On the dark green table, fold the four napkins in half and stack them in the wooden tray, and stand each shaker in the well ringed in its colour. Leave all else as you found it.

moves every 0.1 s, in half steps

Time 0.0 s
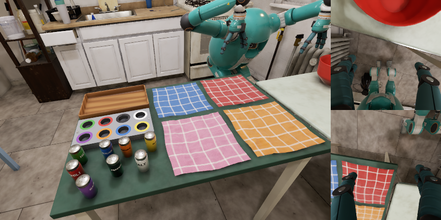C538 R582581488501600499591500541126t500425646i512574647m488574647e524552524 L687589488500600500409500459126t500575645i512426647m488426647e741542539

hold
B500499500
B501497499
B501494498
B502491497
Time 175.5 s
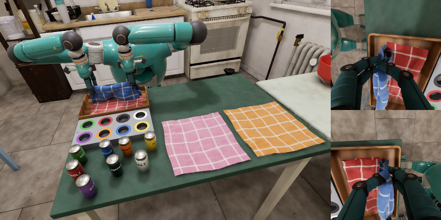C538 R402598427498599513479486597000t500494646i512505648m488505647e332556437 L447599434498599512521512403000t500491640i512479645m488482647e523547440

R504516480509500503500 L504514480511500504500
R504514480509500503500e516502484 L507514479509500503500
R504512480510500501500 L504514480510500501500
R504512480510500501500 L504514480510500501500
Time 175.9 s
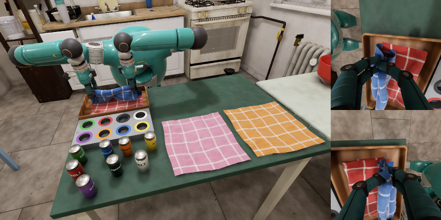C538 R403602422496597522479477595000t500494646i512505648m488505647e335557433 L448603430496597522520522405000t500491640i512479645m488482647e523551438

R504514482509500503500 L504512480509500503500
R504512482509500503500 L504512482509500503500
R504512482510500501500 L504510482510500501500
R504510482508500501500 L504510482508500501500
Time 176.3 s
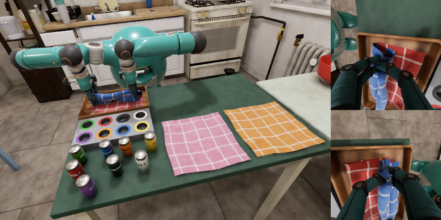C538 R404604419494596529480471593000t500494646i512505647m488505647e339559430 L449605426494596528520529406000t500490640i512478645m488482647e522555437

R503510484508500503500 L503510484508500503500
R503510484508500503500 L505510485508500503500
R503508484506500502500 L503510484506500502500
R502508486506500502500 L502508488506500502500
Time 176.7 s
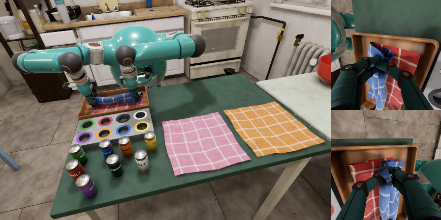C538 R404607415493593535480464591000t500494646i512505647m488505647e342561427 L450607423493594534520535408000t500491640i512479644m488482647e521558436

R504508489506500502500 L502508488506500500500
R503508491504500501500 L504508489504500499500
R501506490504500501500 L503506491504500501500
R501504492504500499500 L501504492
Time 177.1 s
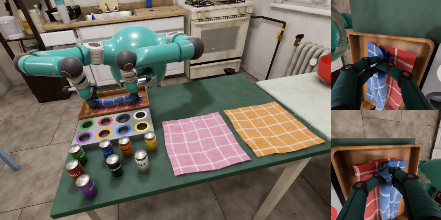C538 R405608413492592539481460590000t500494646i512505647m488505647e344562425 L450609420492592539519539410000t500491640i512479644m488482647e520561435

R503504492 L501504492502500501500
R501504496502500501500 L501504496
hold
hold
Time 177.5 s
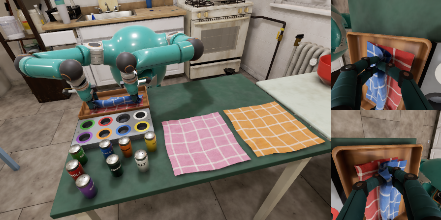C538 R405609412492591541481459589000t500494646i512505647m488505647e345563424 L451609419492592539519540410000t500490640i512478645m488482647e519561435

hold
R500498494496500499500 L501498498498500499500
R501498490494500498500 L501496496496500499500
R502498488494500498500 L502498494494500498500
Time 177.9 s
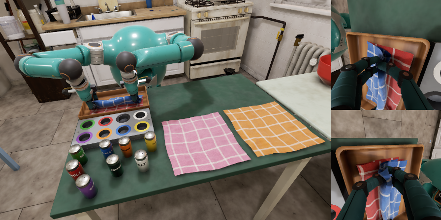C538 R405609411492592538480461590000t500494646i512505647m488505647e344563424 L451609418492592538519539410000t500491640i512479644m488482647e519561435

R502500488494500500500 L500500494492500497500
R503502491494500500500 L499500496494500498500
R503500492494500498500t500531479i500474485m500475485 L501500496496500501500t500484488
R502500494t500520487i500485491m500485491 Lt500493493i500509497m500517492
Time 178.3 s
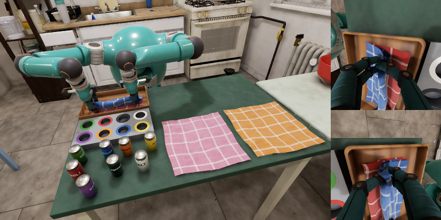C538 R406609408493594534480465592000t500494646i512505647m488505647e345563424 L451609417493594534520535408000t500491640i512479644m488482647e520560436

R501500498t500497496i500506497m500506497 L500500500498500499500t500515503i500501501m500503498
Rt500480499i500520499m500521499 L500500500t500532506i500495502m500492500
Rt500476500i500523500m500523500 Lt500536506i500493502m500489500
Ri500519501 Lt500526503m500489501
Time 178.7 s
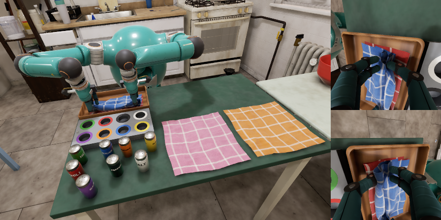C538 R406609408493594534480465592023t500479645i512519646m488520646e345563424 L451609417493594533520534408023t500517645i512476646m488478646e520559436

Rt500492501i500508501m500508501 Lt500511500m500495500
hold
Rt500501500
Rt500501500m500499500
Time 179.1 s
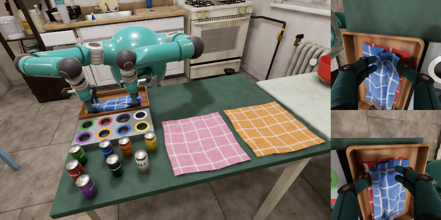C538 R406609408493594534480465592039t500472645i512527647m488527647e345563424 L451609417493594533520534408038t500528645i512473646m488473646e520559436

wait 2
Rt500498500i500502500m500502500 Lt500502500i500498500m500498500
R501498496 L501496496
R503494492 L503494492
R502492488 L502492488
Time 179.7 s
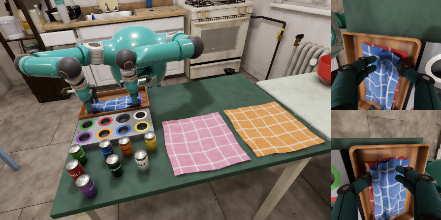C538 R406608407493594534480465592042t500470645i512529647m488529647e345563424 L451608416493594533520534408041t500530645i512471646m488471646e519559436

R502490486 L502490488
R502488486e509488497 L502488486
R504486487e512486496 L502488486
R505484485498500499500e510494495 L502484486
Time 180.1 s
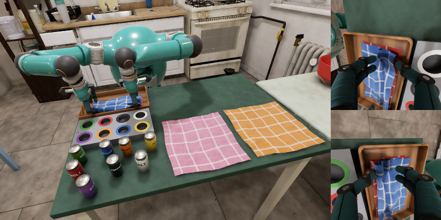C538 R407605404493594534480465592042t500470645i512529647m488529647e347561423 L452606413493594533520534408042t500530645i512471646m488471646e518558436

R503484484496500499500 L502482486496500499500
R502480486492500499500 L502480486492500497500
R502478488488500498500 L504480489488500498500
R501478490488500498500 L504478489486500498500
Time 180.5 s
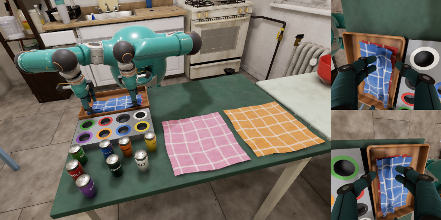C538 R407601401494596529480471593042t500470645i512529647m488529647e348560423 L452602410494596528520529406042t500530645i512471646m488471646e517555436

R501478490488500498500 L503476491486500498500
R503480492488500498500 L501478492489500496500
R503480492489500496500 L501480492491500497500
R500482494491500497500 L502482494492500499500
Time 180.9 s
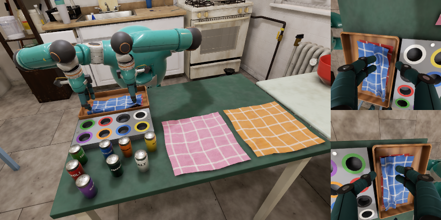C538 R408596399497598519479481596042t500470645i512529647m488529647e347558424 L453596408496598519520519404042t500530645i512471646m488471646e517551437

R499484496492500499500 L501484496492500499500
R501486496492500499500 L501486496492500497500
R501488498494500498500 L501488498494500498500
hold
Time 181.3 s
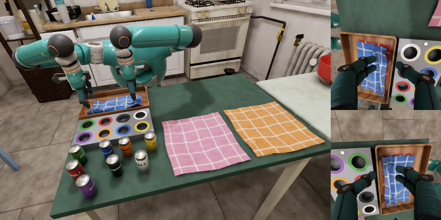C538 R408594398497599514479485597042t500470645i512529647m488529647e347556425 L453594407497599514521514403042t500530645i512471646m488471646e517549438

L500498500
hold
hold
R501502503498500499500t500504500i500495500m500496500 L495502503498500499500t500496500i500504500m500504500
R503504505494500498500t500505500i500494500m500495500 L491504503494500498500i500505500
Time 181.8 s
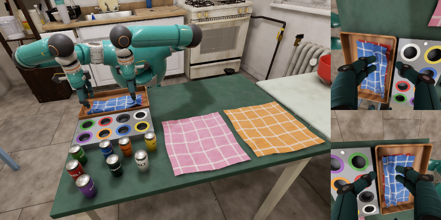C538 R408594398498599514479486597041t500471645i512528647m488528647e346556425 L453594407497599513521514403040t500529645i512472646m488472646e517548438

R502504507492500499500t500505500i500494500m500495500 L486506504492500499500t500499500i500501500m500500501
R502506507492500499500t500505500i500495500m500495500 L485508506492500499500t500492498i500506499m500506499
R504508508491500497500t500504499i500496499m500497499 L485508506492500497500t500498500i500501500m500502500
R503508509489500496500t500513496i500489497m500489497 L484510505491500497500t500492498i500507499m500507498
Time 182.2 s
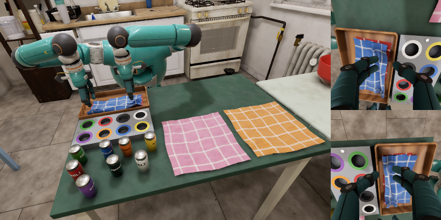C538 R409595399499600507479493598028t500477645i512522647m488523646e344556426 L450595408499600507521507402029t500523644i512477646m488476646e516548438

R503510511488500498500t500504499i500496499m500497499 L483512507490500499500t500502501i500499500m500499500
R503512509488500498500t500509497i500492498m500493498 L483512507490500499500i500499501
R504514508486500498500t500494502i500505501m500504501 L484512505488500498500m500498501
R503516509484500497500 L485514506486500498500
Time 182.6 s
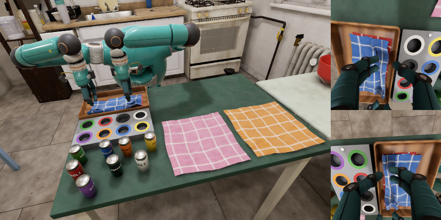C538 R410598401500600497479503598014t500485643i512515645m488517645e341557429 L446598409500600499521499402031t500524645i512477647m488476646e515547438

R503516509484500497500m500504502 L487516506486500498500
R502516507487500496500m500502501 L490518505488500498500e497490503
R502518507489500496500 L492520504490500499500e495490503
R502520507490500499500 L495520503491500497500e496502499
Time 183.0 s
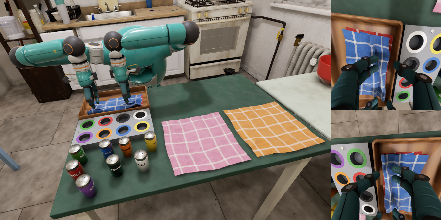C538 R410601403503599486479514597026t500478645i512521646m488521646e338557431 L444602410502599489521489403031t500525645i512476647m488476646e514545439

R503520505494500500500 L497520503492500497500e499506497
R501520503496500499500 L497520503
R502520501496500499500 L497520501498500499500
R499520502 L498520499498500499500
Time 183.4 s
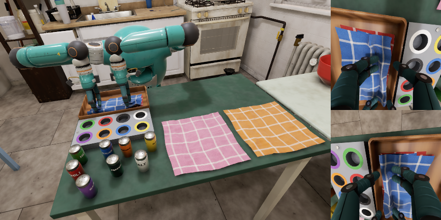C538 R411606403503598482479518596026t500478645i512521646m488521646e336558432 L443606411503599486520485403031t500525645i512476647m488476646e514547438

R500518500498500499500 L500518500
R500516500 L500516500
R500514500 L500514500
R500512500 L500512500
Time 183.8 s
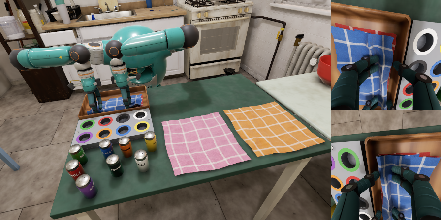C538 R411609403504598481479519596026t500478645i512521646m488521646e336560432 L443610411503599485520485403031t500524645i512476647m488476646e514549438

R500510500 L500510500
R500508500 L501508498
Lt500502501
Lt500503501
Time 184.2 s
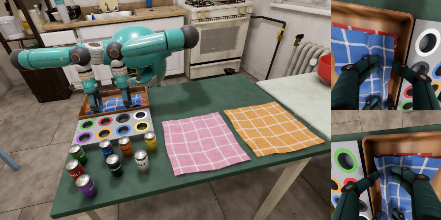C538 R411611404504598481479519596026t500478645i512521646m488521646e336560432 L443611411503599485520484403030t500523645i512476647m488476646e514549437

Lt500504501
hold
Rt500503500i500497500m500496500 Lt500498501i500505500m500504500
Rt500504500i500496500 L501502498t500496501i500506500m500505500
Rt500504500m500496500 Lt500496500i500506499m500505500
Rt500504500i500496500m500496500 L500500500500500500500t500494500i500506500m500505500
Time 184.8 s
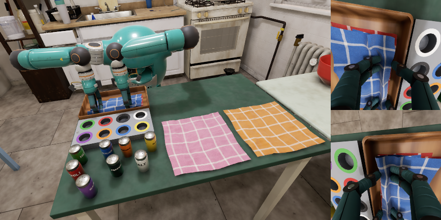C538 R411611403504598481479519596018t500482645i512517646m488517646e336560432 L443612411503599485520484403021t500519646i512482647m488481647e514549437

Rt500504500i500496500m500496500 Lt500494500i500506500m500505500
Rt500504500i500496500m500496500 Lt500495500i500505500m500505500
Rt500504500i500496500m500495500 Lt500495500i500506500m500505500
Rt500504500i500496500 Lt500494500i500506500m500505500
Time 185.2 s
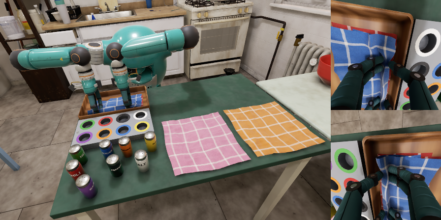C538 R411611403504598481479519596009t500487645i512513646m488512646e336560432 L443612411503599485520484403008t500513646i512488647m488487647e514549437

Rt500504500i500496500m500495500 Li500506500m500505500
Rt500504500i500496500m500495500 Lt500494500i500506500m500505500
Rt500504500i500496500m500495500 Lt500494500i500506500m500505500
Rt500504500i500496500m500495500 Lt500494500i500506500m500505500
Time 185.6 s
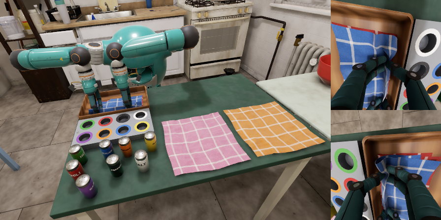C538 R411611403504598481479519596001t500490645i512509646m488508647e336560432 L443612411503599485520484403000t500508646i512493648m488491647e514549437

Rt500504500i500496500m500495500 Lt500493499i500507499m500506500
Rt500505500i500495500m500495500 Lt500498498m500507499
Rt500506500i500495500m500494500 Lt500498498i500505498m500508499
Rt500502499i500494500m500494499 Lt500484493i500514494m500511495
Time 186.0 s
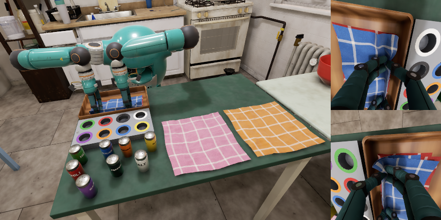C538 R411611403504598481479519596000t500492647i512507648m488506648e336560432 L443611411503599485520484403000t500509647i512494649m488495648e514549437

Rt500509496i500494497m500492496 Lt500472485i500521489m500518490
Rt500521489i500485492m500483491 Lt500464477i500528483m500524485
Rt500532481i500477487m500475486 Lm500524485
Rt500534478i500475486m500472484
hold
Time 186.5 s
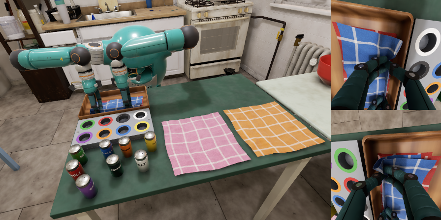C538 R411611404504598481479519596000t500493647i512502646m488505648e336560432 L443611411503599485520484403000t500506646i512495648m488496647e514549437

Rt500533478i500478487
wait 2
R498496499502500501500 L502498501
R498490499e501488503 L501492503
R499486502502500501500 L501486503502500501500
R499482502504500501500 L501482503504500501500
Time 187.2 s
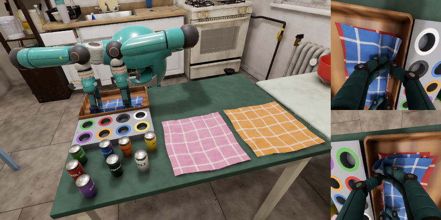C538 R411609404504598482479518596000t500493647i512502646m488505648e336558432 L443610411503599485520485403000t500505646i512495648m488496647e514549438

R499480502506500502500 L501480503
R499480502 L499480502504498499500
R499480502504500501500 L499480502
R499482502504500499500 L499482504504500501500
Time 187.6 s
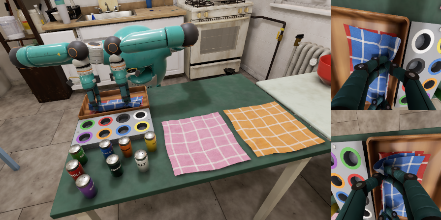C538 R411605404503599486479515597000t500493647i512502646m488505648e337557431 L443605412503599488521488403000t500505646i512495648m488496647e514547438

R500484500504500501500 L501484503
R500488500 L500490500
R500494500502500501500 L500494500
hold
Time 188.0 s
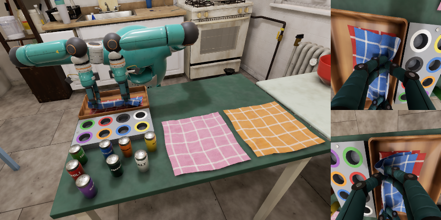C538 R411602404503599488479513597000t500493647i512502646m488505648e338557431 L443603412502599489521489403000t500505646i512495648m488496647e514546439

hold
hold
R498496499 L500496500502500501500
R498492499502500501500 L500492500
R500488500 L501488503502500501500
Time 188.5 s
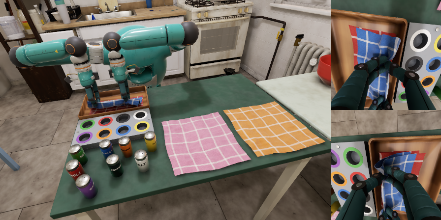C538 R411602404502599488479512597000t500493647i512502646m488505648e338556431 L442602412502599490521490403000t500505646i512495648m488496647e514546439

R500484500502500501500 L502484501
R500480500504500501500 L500480500503500499500
R499480502504500501500 L499478502504500499500
R499478502504500501500 L499478502504500501500
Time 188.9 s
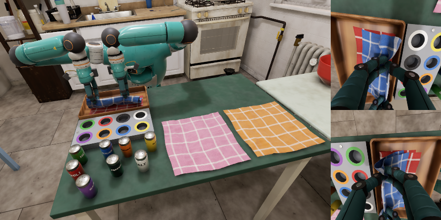C538 R411597405502600491479509597000t500493647i512502646m488505648e339555430 L442598412502600492521492403000t500505646i512495648m488496647e513544439

R500476500504500501500 L502478501504500501500
R500476500504500499500 L502476501504500501500
R498476499506500502500 L500476500504500501500
R500476500506502502500 L499476502504500499500
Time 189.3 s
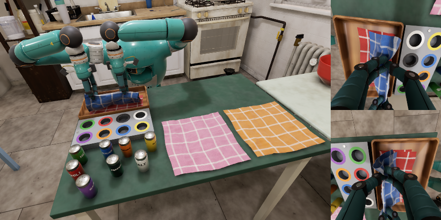C538 R411592405501600495478506597000t500493647i512502646m488505648e341554429 L442593413501600495521495402000t500505646i512495648m488496647e513543440

R500476500504500501500 L499476502504500499500
R497476501504500501500 L500476500504500501500
R499478502504500501500 L499480502504500501500
R500482500504500501500 L502482501
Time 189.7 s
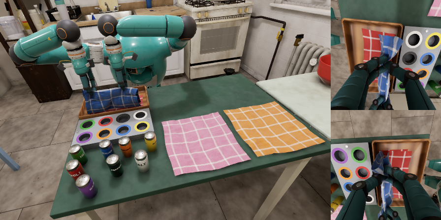C538 R411587405501600498479502598000t500493647i512502646m488505648e343553428 L442588413500600498521498402000t500505646i512495648m488496647e511541440

R500486500 L502484501502500501500
R500486500502500501500 L500486500
R498490499 L500490500502500501500
R498494499 L500494500
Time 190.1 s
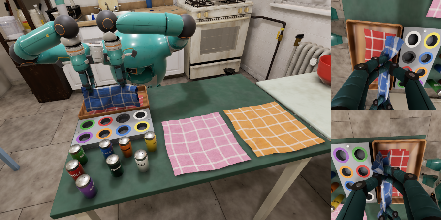C538 R411584405500600499478501598000t500493647i512502646m488505648e344552428 L442585413500600499521499402000t500505646i512495648m488496647e511540441

R500498500
hold
hold
hold
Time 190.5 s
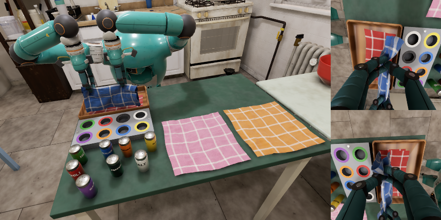C538 R411584405500600499478501598000t500493647i512502646m488505648e344552428 L442584413500600500521500402000t500505646i512495648m488496647e511540441

hold
hold
hold
hold
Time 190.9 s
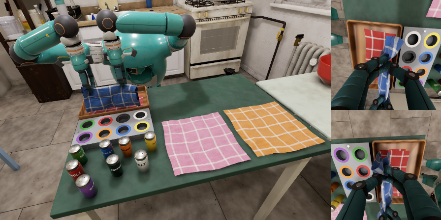C538 R411584405500600499478501598000t500493647i512502646m488505648e344552428 L442584413500600500521500402000t500505646i512495648m488496647e511540441

hold
R500500494 L502500494
R502500488e504494499 L504500489
R503500484 L504500487
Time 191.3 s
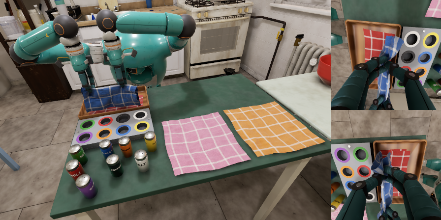C538 R411584404500600499478501598000t500493647i512502646m488505648e344551428 L443584412500600500521500402000t500505646i512495648m488496647e511540441

R503500484 L504500487
R502500486 L504500487
R502500486 L504502487
R502502488 L504502489
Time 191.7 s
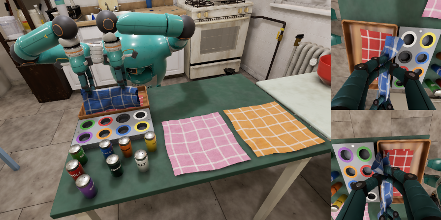C538 R412584401500600499478501598000t500493647i512502646m488505648e346551427 L443584409500600500521500402000t500505646i512495648m488496647e510541440

R501502490 L503502491
R499502496 L501502496
R500506500 L502506501
R499512504 L501514504
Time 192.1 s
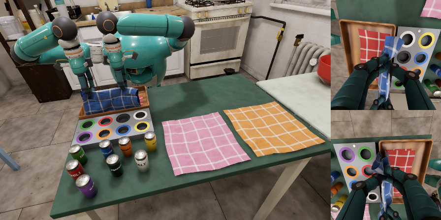C538 R412584400500600499478501598000t500493647i512502646m488505648e347552426 L444585408500600500521500402000t500505646i512495648m488496647e510541440

R498518506 L499520508498500499500
R496520507 L499520510
R497520509498500499500 L499518510498500499500
R496518513496500499500 L498518512496500499500
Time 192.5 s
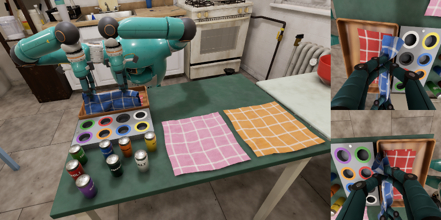C538 R412588401500600499478501598000t500493647i512502646m488505648e345553427 L443589409500600499521499402000t500505646i512495648m488496647e512543440

R495516515496502499500 L498516514
R494516517496502499500 L497514516496500499500
R496516520496500499500 L496516518496500499500
R496516520496500499500 L496516520496500499500
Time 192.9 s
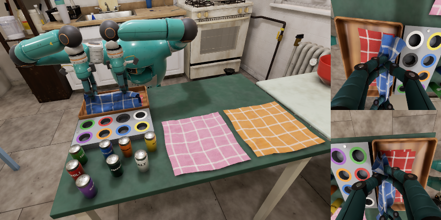C538 R411592405501600495479505598000t500493647i512502646m488505648e341554429 L443593413501600495521495402000t500505646i512495648m488496647e513543440

R494516519496500499500 L496516520496500499500
R494516519496500501500 L496514518496500499500
R496514518496500501500 L498514518496500499500e503494503
R496514518496500499500 L498516518496498499500e503494503
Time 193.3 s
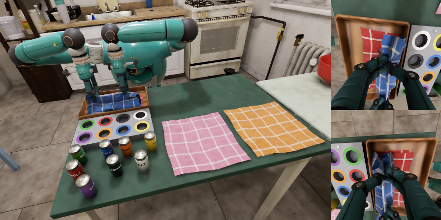C538 R410596409501600492479508597000t500493646i512502646m488505648e338555431 L442596417502600492521492402000t500505646i512495648m488496647e513543440

R496514520 L496514520496500499500e501494503
R494514519496500499500 L496514520496500499500e500500500
R494514519 L496514520e502500501
R496514520496500499500 L496514518498500499500
